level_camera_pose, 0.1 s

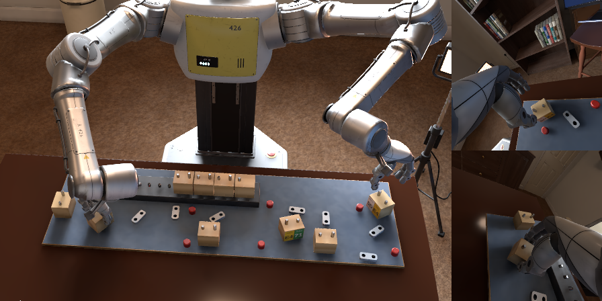R -318 1071 793, 0 100 0, -73 0 68, 41, tips 14 20 134, 25 78 136, 7 78 136, -11 43 71. L 413 989 838, 0 100 0, -91 0 -42, 60, tips 12 -13 134, 25 -89 135, 7 -89 135, -11 -44 71. Base. Camera 1116, 0 72 69, 100 -1 0
R421768448500600500427500568041t500500500i500500500m500500500r500500500 L603747459500600500409500458060t500500500i500500500m500500500r500500500 B500500500

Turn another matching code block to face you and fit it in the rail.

R422764449500600500429500570026t501516496i499491498m499493497r500500499
